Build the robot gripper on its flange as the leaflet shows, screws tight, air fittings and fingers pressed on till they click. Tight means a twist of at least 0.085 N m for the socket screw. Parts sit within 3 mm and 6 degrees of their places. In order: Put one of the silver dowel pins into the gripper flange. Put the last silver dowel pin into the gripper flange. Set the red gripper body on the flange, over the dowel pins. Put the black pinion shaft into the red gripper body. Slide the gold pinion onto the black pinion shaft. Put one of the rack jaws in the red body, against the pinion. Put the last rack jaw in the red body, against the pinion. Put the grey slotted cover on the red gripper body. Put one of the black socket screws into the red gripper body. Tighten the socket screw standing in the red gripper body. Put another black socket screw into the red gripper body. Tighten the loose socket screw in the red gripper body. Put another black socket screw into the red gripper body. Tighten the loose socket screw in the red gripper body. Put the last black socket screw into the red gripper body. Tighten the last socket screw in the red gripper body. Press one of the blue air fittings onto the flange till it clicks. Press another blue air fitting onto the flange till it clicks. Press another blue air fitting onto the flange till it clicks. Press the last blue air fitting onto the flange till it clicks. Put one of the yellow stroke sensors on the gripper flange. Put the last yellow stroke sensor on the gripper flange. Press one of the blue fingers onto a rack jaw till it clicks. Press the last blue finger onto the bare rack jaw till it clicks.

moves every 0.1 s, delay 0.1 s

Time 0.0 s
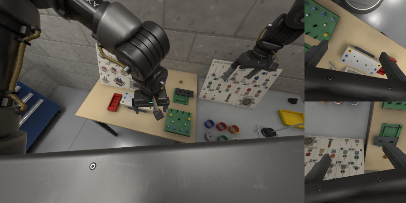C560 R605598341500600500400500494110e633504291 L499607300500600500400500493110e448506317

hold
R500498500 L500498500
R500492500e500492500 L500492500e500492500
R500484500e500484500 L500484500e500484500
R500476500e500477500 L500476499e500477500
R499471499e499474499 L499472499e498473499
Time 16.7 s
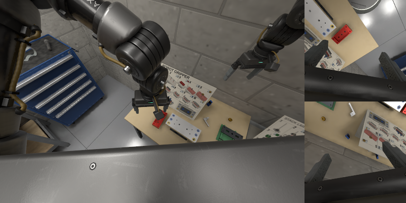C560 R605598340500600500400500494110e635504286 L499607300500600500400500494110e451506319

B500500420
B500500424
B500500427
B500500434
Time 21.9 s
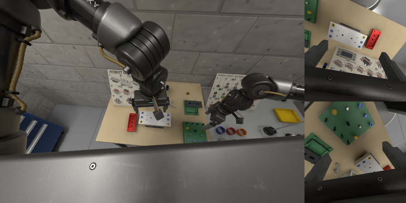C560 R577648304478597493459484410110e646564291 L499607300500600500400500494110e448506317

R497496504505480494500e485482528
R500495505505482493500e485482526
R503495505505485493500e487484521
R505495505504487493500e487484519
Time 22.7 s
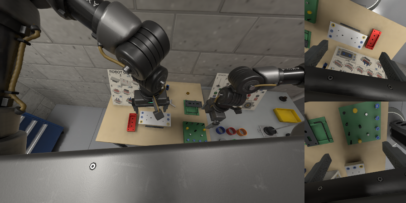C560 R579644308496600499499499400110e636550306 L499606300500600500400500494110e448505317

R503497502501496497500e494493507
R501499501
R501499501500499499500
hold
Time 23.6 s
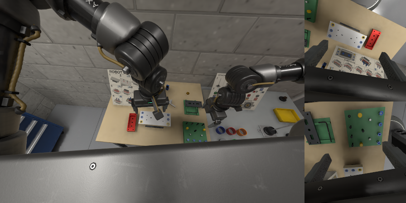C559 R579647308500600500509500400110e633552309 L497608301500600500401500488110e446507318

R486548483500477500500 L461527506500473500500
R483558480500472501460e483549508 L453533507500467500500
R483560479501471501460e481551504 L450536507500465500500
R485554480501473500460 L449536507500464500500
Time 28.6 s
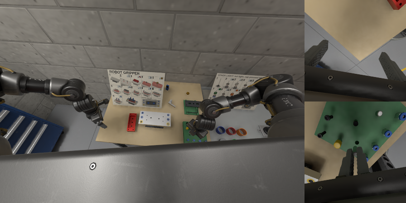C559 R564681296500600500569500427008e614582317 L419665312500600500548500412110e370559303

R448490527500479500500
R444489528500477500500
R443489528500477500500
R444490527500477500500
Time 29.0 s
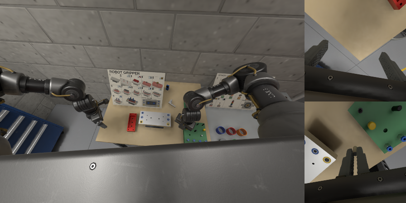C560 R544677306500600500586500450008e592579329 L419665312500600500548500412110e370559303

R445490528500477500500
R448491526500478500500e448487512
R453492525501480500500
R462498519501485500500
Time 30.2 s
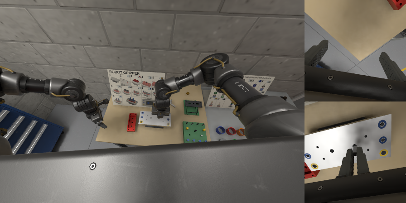C560 R514677321500600500600500491008e565577334 L419665312500600500548500412110e370559303

hold
R500501500
R499504501500499499500
R498507501
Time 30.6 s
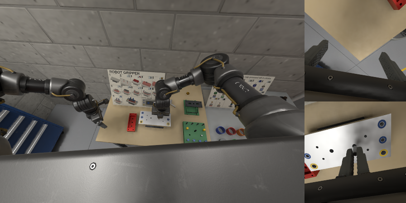C560 R514678321500600500600500491008e565577333 L419665312500600500548500412110e370559303

R499508500
R499507500
R500505500
hold
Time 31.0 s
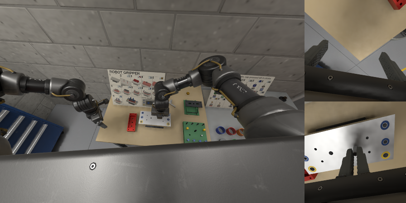C560 R513680322501600500600499491008e564579333 L419665312500600500548500412110e370559303

hold
hold
hold
R500504501
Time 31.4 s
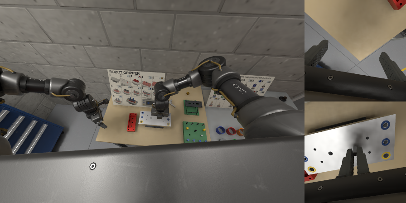C560 R513681321501600500600499491008e564580333 L419665312500600500548500412110e370559303

R500508501
R500509501
R500507501
hold
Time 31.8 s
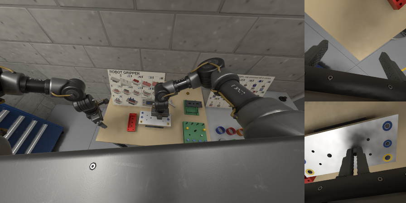C560 R513683321501600500600499491008e563582332 L419665312500600500548500412110e370559303

R501502500
hold
hold
R501500501500500500514
hold
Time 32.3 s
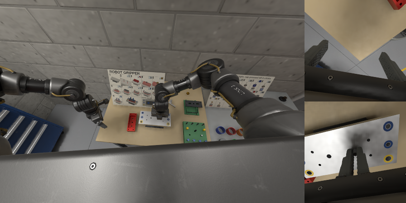C560 R513684321500600500600500491008e564582332 L419665312500600500548500412110e370559303

hold
hold
hold
hold
hold
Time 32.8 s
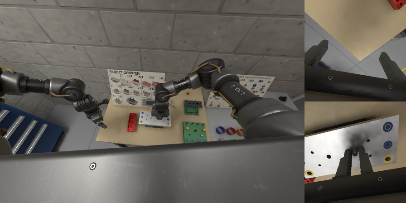C560 R513684322500600500600500491022e564582332 L419665312500600500548500412110e370559303

R499500499
R499496499
R500489499
R501481499
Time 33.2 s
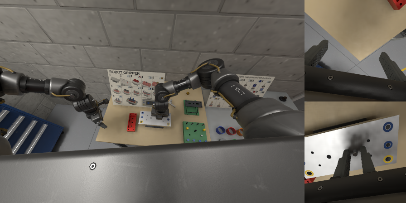C560 R513683322500600500600500491022e564581332 L419665312500600500548500412110e370559303

R504477499
R513481495
R529490489e526491502
R544500482e538498498
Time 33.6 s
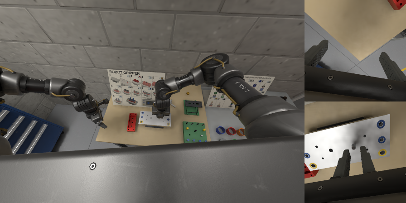C560 R517675320500600501600500491022e569576334 L419665312500600500548500412110e371559303

R555505478e549502494
R559506477e554503490
R560506476
R559505476
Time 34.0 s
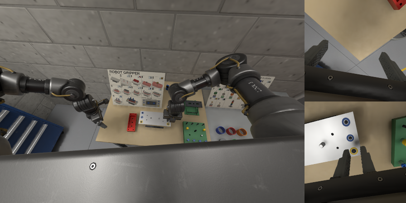C560 R537677312500600501600500491022e589577330 L419665312500600500548500412110e370559303

R559506476
R559506476
R560506475e569506458
R560505476
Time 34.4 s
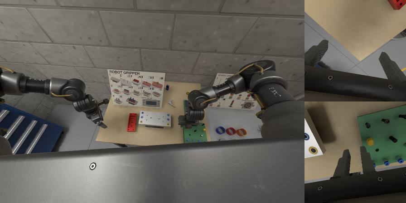C560 R561679303500600500600500491022e615578318 L419665312500600500548500412110e370559303

R560506476
R553507479
R543510483500501500500
R529514489
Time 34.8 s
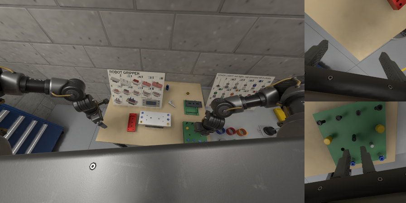C560 R582682294500600500600500491022e636577299 L419665312500600500548500412110e370559303

R514521495
R504522499
R500518500
R500511500
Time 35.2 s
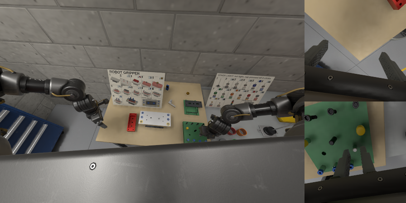C560 R588689292500600500600500491022e638581295 L419665312500600500548500412110e370559303

hold
R500501500
hold
hold
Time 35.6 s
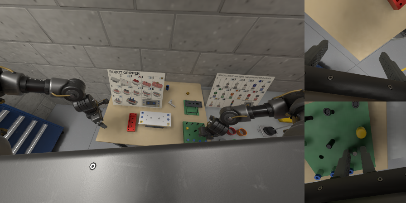C560 R588691292500600500600500491022e638581295 L419665312500600500548500412110e370559303

R500500500500500500478
hold
hold
hold
hold
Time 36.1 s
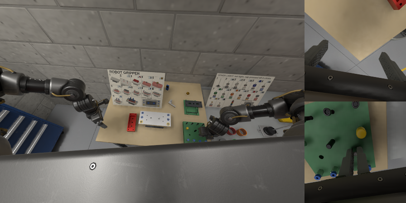C560 R588691292500600500600500491008e638581294 L419665312500600500548500412110e370559303

hold
R500496500
R500488500
R498478501
R494470501e501483508
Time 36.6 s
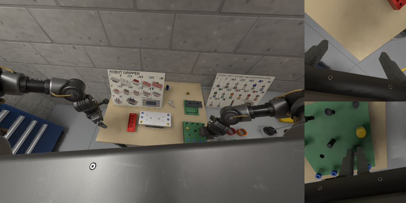C560 R588688292500600500600500491008e639579294 L419665312500600500548500412110e370559303

R482470506
R464478512
R448487518
R440493521
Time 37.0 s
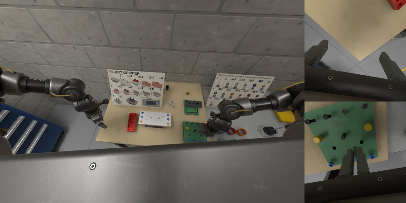C559 R579678295500600501600500491008e629577307 L419665312500600500548500412110e370559303

R437494522e430505553
R437494521e429502546
R438494521e431500537
R438495521e434500529
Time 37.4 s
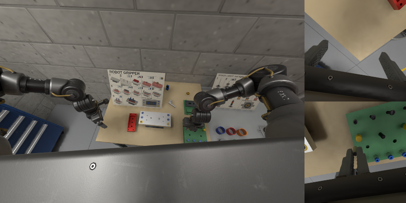C560 R558676302500600500600500491008e609578321 L419665312500600500548500412110e370559303

R437494521e436498523
R437494521e438496518
R437494521
R438495521
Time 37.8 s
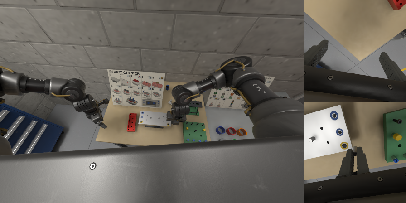C560 R530674312501600500600499491008e578577332 L419665312500600500548500412110e370559303

R439494521
R442495520
R449498517
R461504513
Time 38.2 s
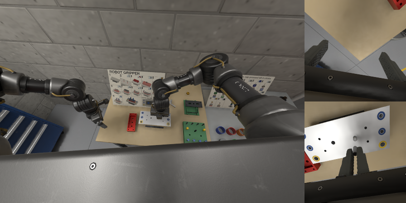C560 R507672320501600500600499491008e557577333 L419665312500600500548500412110e370559303

R476509508
R490513504
R499511501
R501506500
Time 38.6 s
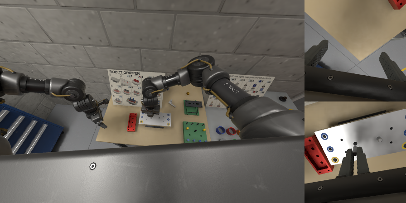C560 R498676323501600500600499491008e551579332 L419665312500600500548500412110e371559303

hold
hold
hold
R501505500
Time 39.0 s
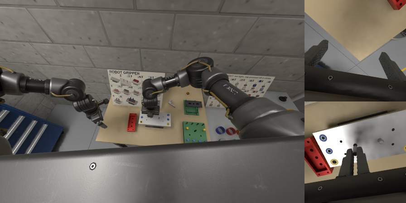C560 R498677323500600500600500491008e551580332 L419665312500600500548500412110e370559303

R501509500
R501510500
R500508500
hold
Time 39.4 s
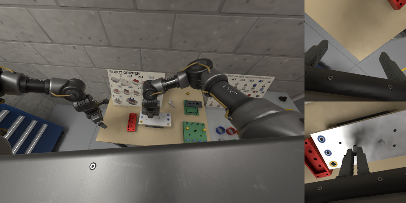C560 R498680323500600500600500491008e551582331 L419665312500600500548500412110e370559303

hold
hold
R500504500
R500508500
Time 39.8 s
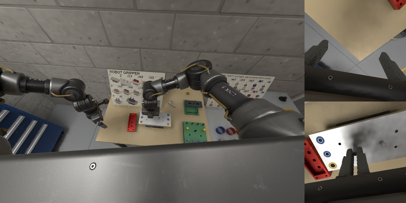C560 R498681323500600500600500491008e551583331 L419665312500600500548500412110e370559303

R500509500
R500507500
R500504500
hold
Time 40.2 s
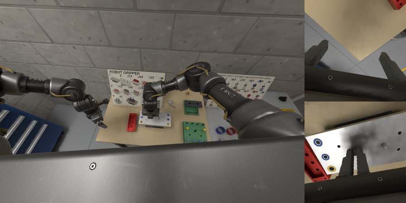C560 R498684323500600500600500491008e550584330 L419665312500600500548500412110e370559303

hold
R500501500500500500514 L500500500500500500460
L500500500500500500460
L500500500500500500460
L500500500500500500472
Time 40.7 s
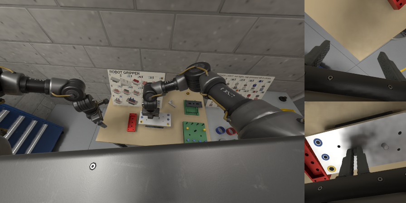C560 R498684323501600500600500491008e550584330 L419665312500600500548500412088e370559303

hold
hold
hold
hold
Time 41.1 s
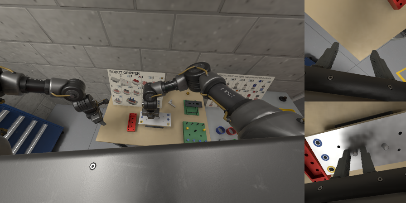C560 R498684323501600500600500491022e550584330 L419665312500600500548500412068e370559303

R500495499 L504501500500498500500
R500487499e501490504 L510504501500493500500
R503479500e504483507 L521510503500486500500
R508475499500499500500 L535516505500477500500
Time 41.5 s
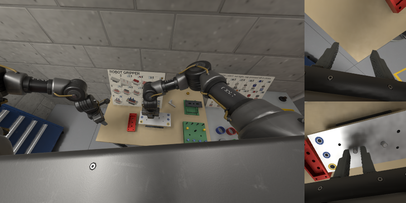C560 R499679323500600501600500491022e551581331 L423667313500600500556500417068e374561306

R521479495 L546521506500469500500
R539486489500498500500 L554524507500464500500
R556491484500497500500 L556525507501463500500
R564493482499497500500 L556525506501463501500
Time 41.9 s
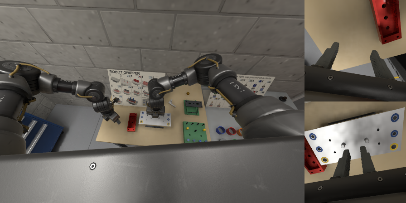C560 R509673320500600501600500493022e559577333 L440674315500600499583499445068e386569313

R567493481499497500500 L551523505501466500500e548527514
R566493480499497500500 L543520505500471500500
R566493480500497500500e564491489 L531515504500478500500
R566493481500497500500e565490483 L521509502500485500500
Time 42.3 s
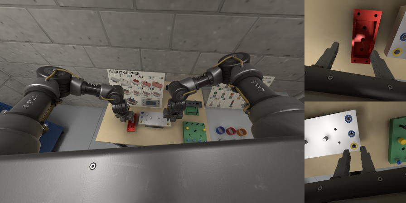C560 R537670311500600500600500497022e588574331 L459684317500600500599500488068e407582319

R567493481500496499500e568489478 L512505501501491500500
R566493481e570491470
R568494480499497500500e573488460
R566493481499497500500e574487452
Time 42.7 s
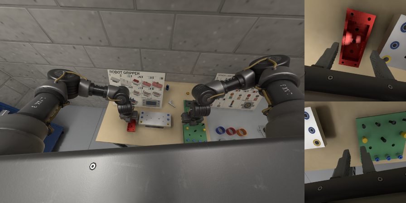C560 R564667304500600500600500502022e617570320 L462685318499600500600501496068e411584319

R562493482500497500500e567485447
R555494484500497500500e557487445
R543496487
R529497491500498499500
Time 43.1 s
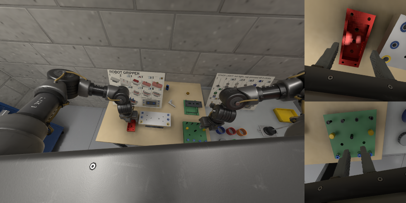C560 R584665299499600500600501505022e635566304 L462685318499600500600501496068e410584320

R516498496
R506499499
hold
L500500500
